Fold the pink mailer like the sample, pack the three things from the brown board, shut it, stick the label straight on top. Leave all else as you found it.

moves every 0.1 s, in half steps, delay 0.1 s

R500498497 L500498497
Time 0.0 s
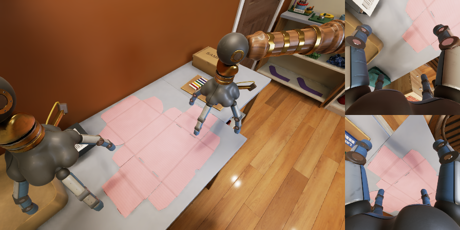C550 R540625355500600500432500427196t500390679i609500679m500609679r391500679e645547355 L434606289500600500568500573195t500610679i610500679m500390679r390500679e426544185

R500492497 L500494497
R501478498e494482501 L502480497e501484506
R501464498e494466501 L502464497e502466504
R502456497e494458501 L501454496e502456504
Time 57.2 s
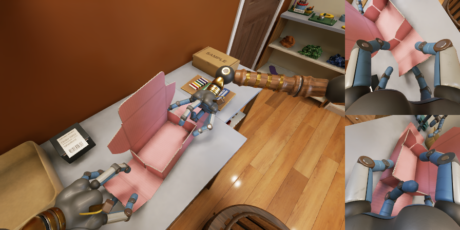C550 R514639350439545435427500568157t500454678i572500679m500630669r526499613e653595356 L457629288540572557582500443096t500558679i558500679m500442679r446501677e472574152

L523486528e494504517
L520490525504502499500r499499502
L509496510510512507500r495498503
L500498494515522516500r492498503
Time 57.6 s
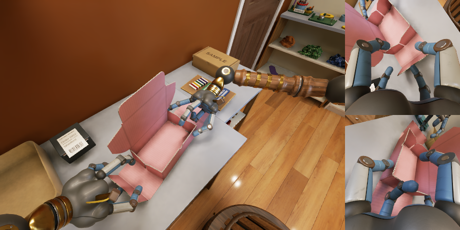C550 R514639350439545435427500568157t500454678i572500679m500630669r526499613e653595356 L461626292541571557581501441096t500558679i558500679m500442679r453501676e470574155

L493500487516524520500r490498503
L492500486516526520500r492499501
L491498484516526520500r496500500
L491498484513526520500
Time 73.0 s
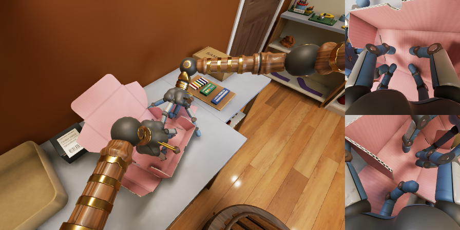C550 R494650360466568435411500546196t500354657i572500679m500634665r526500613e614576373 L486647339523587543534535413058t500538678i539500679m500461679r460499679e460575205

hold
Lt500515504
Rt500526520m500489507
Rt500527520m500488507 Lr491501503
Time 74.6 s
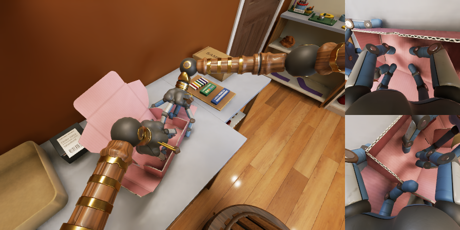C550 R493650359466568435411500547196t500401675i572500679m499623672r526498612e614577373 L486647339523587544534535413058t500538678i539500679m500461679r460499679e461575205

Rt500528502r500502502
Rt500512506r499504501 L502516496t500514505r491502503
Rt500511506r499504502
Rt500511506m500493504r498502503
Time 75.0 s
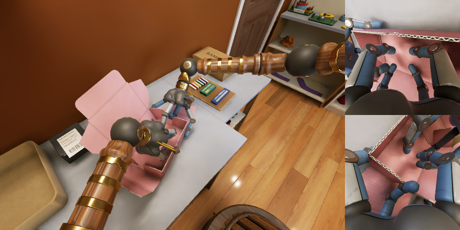C550 R494650359466568435411500546194t500409677i572500679m499622672r526501613e614577373 L486647339523587544534535413058t500538678i539500679m500461679r460499678e461575205

Rt500512506m500492504r499500502 Lt500515505
Rt500514505m500491504r500497500 Lr491503503
Rt500518503m500491504r501495498
hold
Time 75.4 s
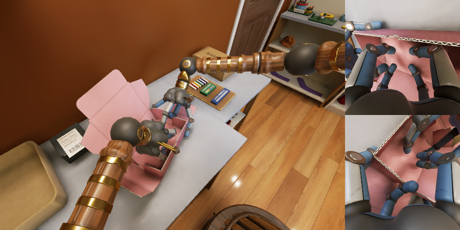C550 R494650359468568434411501545190t500409681i572500679m499618674r525502616e613576374 L486647339523587544534535413058t500538678i539500679m500461679r460499679e460575205

Rt500507497m500493503r502497497 Lr492503503
Rt500504496m500492504r502496496
Rt500503495m500491504r502496495 Lr492503504
Rt500511497r501496496
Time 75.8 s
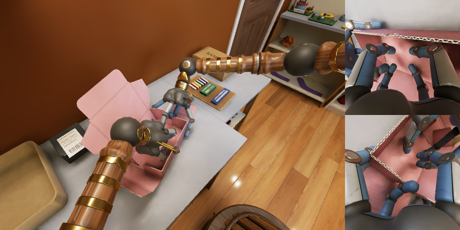C550 R494650359467568434411501545189t500407677i572500679m498615676r527500612e613576374 L486647339523587544534535413058t500538678i539500679m500461679r460500679e460575205

Rt500517500m501492503r500497499
Rt500522503m501493503r498498504
L504518496r492503503
hold
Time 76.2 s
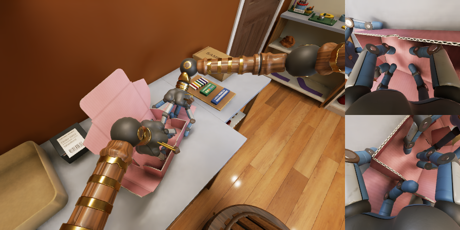C550 R494650359466568435411500546181t500412676i572500679m498613677r526497611e614577373 L486647339522587544534535413058t500539678i539500679m500461679r460500679e460575205

Rt500504504r500503501
Rt500508505
R496498498499498501500t500510505m501494503
R500494497496500504500t500511504m500493503
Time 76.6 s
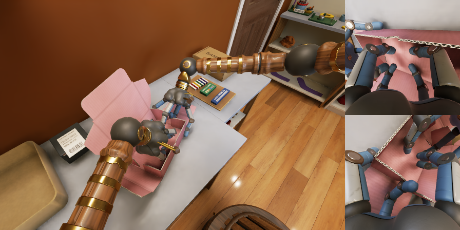C550 R494650359467568434411501545180t500411680i572500679m498611677r526499613e613576374 L486647339522587544534535413058t500539678i539500679m500461679r460500679e460575205

R503488497494500505500t500512502m500492503 Lr492503502
R503484497491500505500t500511499m500491503 Lt500514504
R501482499491500505500
R503480500491500505500 Lr493503502
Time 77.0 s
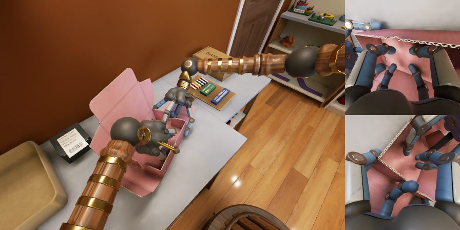C550 R495648359466563430410500545171t500416681i572500679m496606679r526500613e614578373 L486647339523587544534535413058t500538678i539500679m500461679r460500679e460575205

R504480502491500505500
R507480502491500505500
R507480502491498505500t500495497
R506482500491498505500t500490496
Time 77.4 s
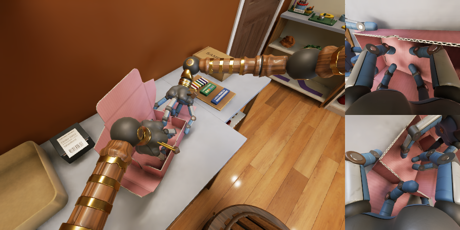C550 R496644359463556426410500544168t500417680i572500679m496605680r526500613e616579372 L486647339523587544534535413058t500538678i539500679m500461679r460500679e460575205

R506486500491500502500t500486495
R506488497493500504500t500489497
R506490495496498504500t500497501
R507492493494498503500t500508505
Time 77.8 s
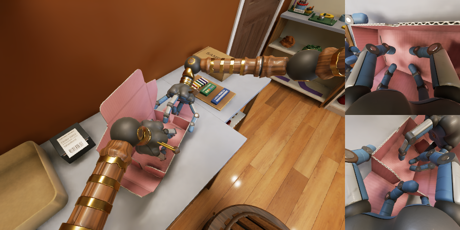C550 R497641359462551423410500544183t500403675i572500679m496605680r526500613e616580371 L486647339523587544534535413058t500538678i539500679m500461679r460500679e460575205

R507492493494500503500
R505492493496500504500 Lt500514504r494503503
R505492493496500504500e497498503
R505492493496500501500e497498503
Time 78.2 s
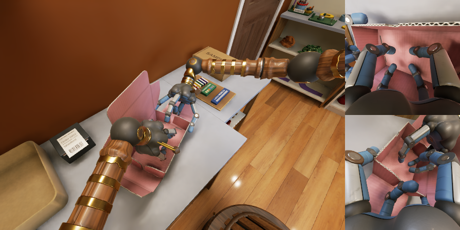C550 R498640358461547421410500544176t500410680i572500679m495605680r526500613e617581370 L486647339523587544534535413058t500538678i539500679m500461679r460500679e460575205

R506494495497498503500e496500498
hold
hold
Rt500507498
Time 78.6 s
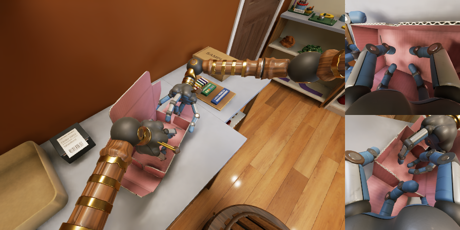C550 R499639358461545420410500544176t500411680i572500679m494606679r526500613e618581370 L486647339523587544534535413059t500539678i539500679m500461679r460500679e460575205

Rt500509497
Rt500520498
Rt500528497 Lr494503502
Rt500531496 Lt500513504
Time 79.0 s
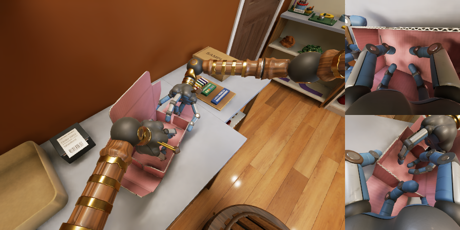C550 R499639357461545420410501544164t500423678i572500679m494607679r526500613e618582370 L486647339523587544534535413059t500539678i539500679m500461679r460500679e460575205

Rt500528495
Rt500521498
Rt500514501
hold
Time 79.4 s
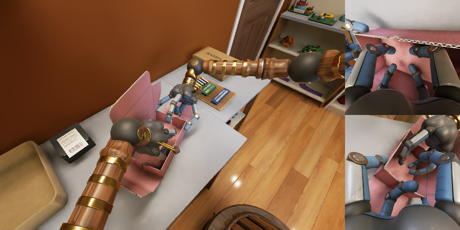C550 R499639357461545419410501544156t500436678i572500679m495611677r526500613e618582370 L486647339523587544534535413058t500539678i539500679m500461679r460500679e460575205

hold
hold
R496498498503502503500
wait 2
R494498500 Lt500513504
R491498502
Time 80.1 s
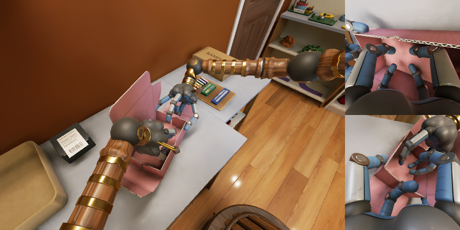C550 R499639357462545419410502543156t500435680i572500679m495610678r526500613e617581371 L486647339523587544534535413058t500539678i539500679m500461679r460500679e460575205

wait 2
Lr495503502
hold
L504510496t500512504
L500472494493496501500
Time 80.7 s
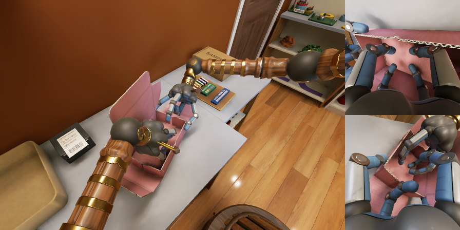C550 R499639358462545419410502543155t500434680i572500679m495609678r526500613e616581371 L486647339523587544534535413058t500539678i539500679m500461679r460500679e460575205

L496430493486494505500e471454524
L494402484488494505500t500500499r501499499e464442514
R503500497 L494398470493496504500t500492497r504498498e469446493
L493406457t500491497r504498498e476458471
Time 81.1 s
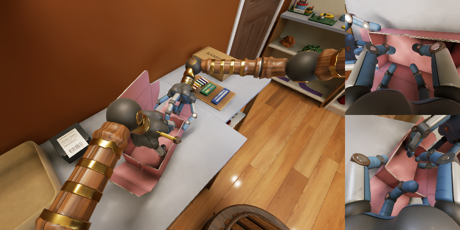C550 R498639358462545419410501543156t500437680i572500679m497612677r526500613e617581371 L484632336518591538536529412068t500548681i539500679m500461679r456502680e455567207

L488416446501500499500e481470452
R500500497 L480436431507500496500r502499500e490484425
L472454420510502493500
L466468409512502492500t500499500
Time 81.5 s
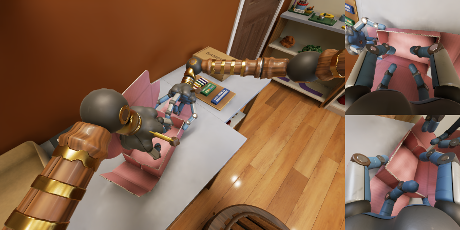C550 R498639358461545420410500544156t500437680i572500679m497612677r526500613e617581371 L481616324518590541537532413060t500541679i539500679m500461679r460500679e451560196

L460478403512500492500
L459484402514500492500e536512377
L459486405517500492500
L457494406519500491500
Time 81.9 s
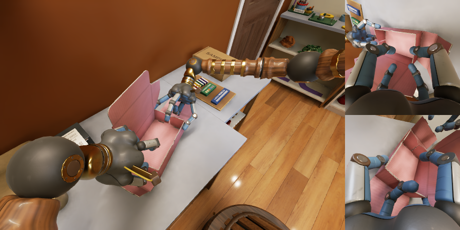C550 R498639358461545420410500544156t500437680i572500679m497612677r526500613e617581371 L472611304523584550539539417060t500540679i539500679m500461679r460500679e457563168

L456504410522502488500
L454516415526502487500
L452526419527500486500
L456536429529500484500e584554453
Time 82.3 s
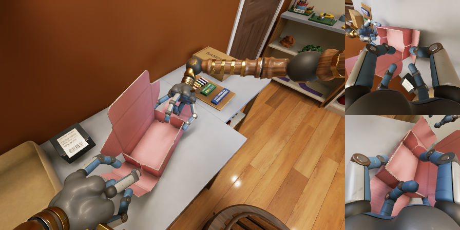C550 R498639358461545420410500544156t500437680i572500679m497612677r526500613e617581371 L462612285530571564542550425060t500540679i539500679m500461679r460500679e474571144

L463546445529500487500e575554478
L477568472525500488500e560560510
L492582500519500491500e543558531
L500556508510500496500
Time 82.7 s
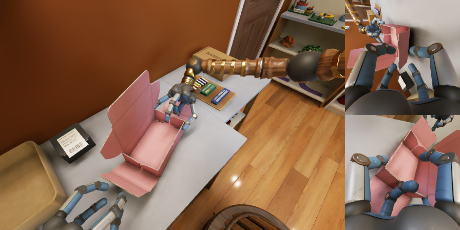C550 R498639357461545420410500544156t500437680i572500679m497612677r526500613e617581371 L455624276536552577548560437060t500540679i539500679m500461679r460500679e492584138

hold
hold
L504498499
hold
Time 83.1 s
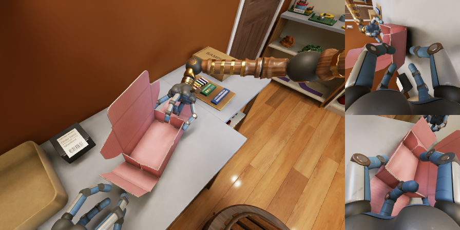C550 R498639358461545420410501544156t500437680i572500679m497612677r526500613e617581371 L455629277537550579549562438060t500540679i539500679m500461679r460500679e496588141

hold
Lt500489501i503500500m500497500r507500501
Lr512500497
Lt500488500r515500494
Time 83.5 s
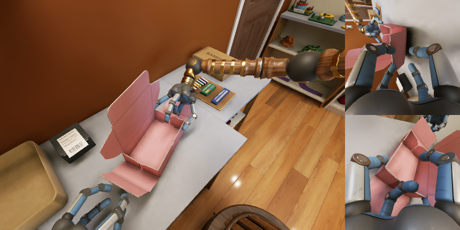C550 R498639358461545420410501544156t500437680i572500679m497612677r526500613e617581371 L455629277537550578549561438056t500535680i540500679m500459679r463500680e496588140

Lt500493499r515500493
Lr514500493
Lr514500492
Lr514500492
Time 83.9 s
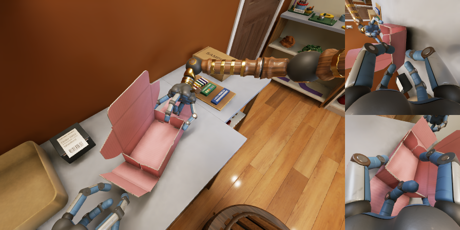C550 R498639358461545420410501544156t500437680i572500679m497612677r526500613e617581371 L455629277537550578549561438048t500525679i542500679m500458679r481500672e495588140

Lr513500491
Lr512500490
Lr512500490
Lr511500489
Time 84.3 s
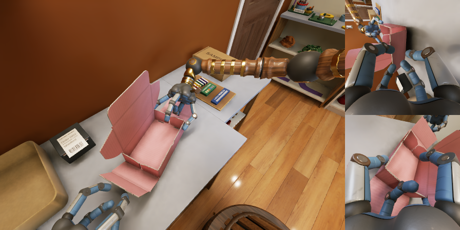C550 R498639358461545420410501544156t500437680i572500679m497612677r526500613e617581371 L455629277537550578549561438048t500525679i542500679m500458679r498500659e495588140

Lr511500489
L500504500r510500489
L494528508494502503500r510500488
L491550519490502504500r509500488
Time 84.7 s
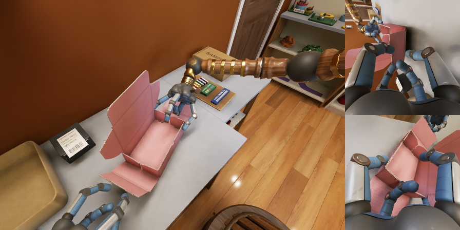C550 R498639358461545420410501544156t500437680i572500679m497612677r526500613e617581371 L455630277537550578549561438048t500525679i542500679m500458679r509500648e495588141

L503552536r508500488
L519542545503500500500r508500487
L529522552507500499500r507500487e503526536
L530506556507498496500r506500487e499520534
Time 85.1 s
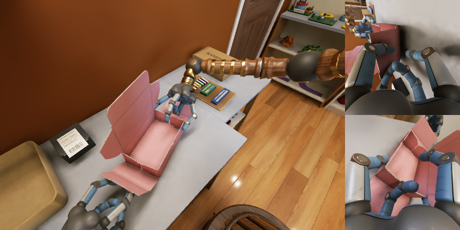C550 R498639358461545420410501544156t500437680i572500679m497612677r526500613e617581371 L456641285538552577548560436048t500525679i542500679m500458679r519500633e493592148

L530496556506498497500r506500487
L529490555504500499500r504500488
L525478548499500501500i501499501r502500490
L524470541493500504500i503499502m501499501
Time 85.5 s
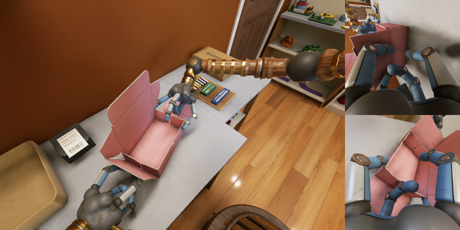C550 R498639358461545420410501544156t500437680i572500679m497613677r526500613e617581371 L462640297538548579549562438047t500525679i541501678m500458679r526500618e493595154

L521470538486498508500i504497502m501498501
Rt500488499 L522476539478498512500i506496502
Rt500482498 L525484542471500513500i507494502m502496502e421448532
Rt500481498 L525490542471500513500i510491502m503492503e420446543
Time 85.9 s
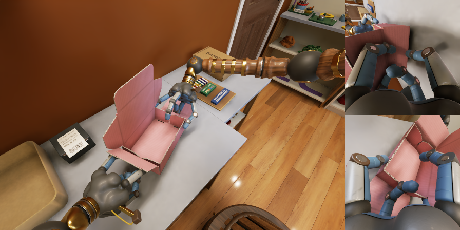C550 R498639360460545420411501546163t500432679i572500679m495614676r526500613e617581371 L465635304535560572545557431044t500525679i540503679m499462678r526500613e485590157

Rt500483497 L518494532481500509500
Rt500494498r500501501 L515498519491500505500i502497500m502491502
Rt500506500 Li501496500m502487502
L508500509i502494501m503486503
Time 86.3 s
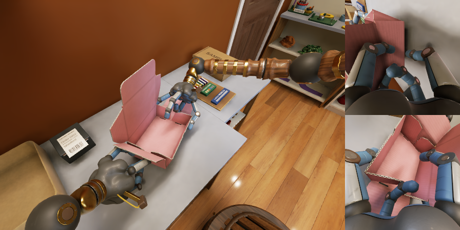C550 R498639360456544422413501549184t500413676i572500679m492617674r526500613e620582370 L467634308531568566543552426041t500525679i542501678m499464677r526500613e476584161

Li503493502m506484504
Rt500512502 Li504492503m508484504
Rt500518503r500499500 Li504491503m510484504
Rt500517503
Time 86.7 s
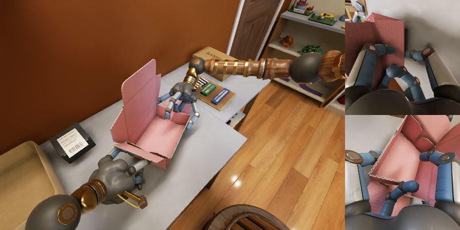C550 R498639360456544422413500549176t500422678i572500679m492617674r526501613e620582370 L467634308531568566543552426043t500525679i540500678m498463676r526500613e475584161

Rt500519502
Rt500515500
Rt500509498
hold
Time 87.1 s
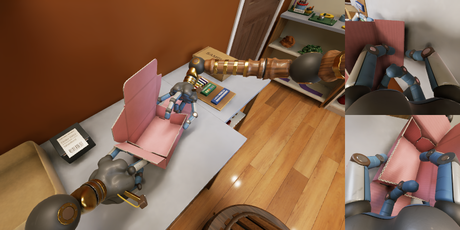C550 R498639360457544421412500548166t500434681i572500679m493619673r526500613e620582370 L467634308531569566543552426044t500525679i539498679m500461677r526500613e475583161

L512500513494502503500
L515502525483502508500
L517502533473502512500
L522502539470502514500i505504500m499495503
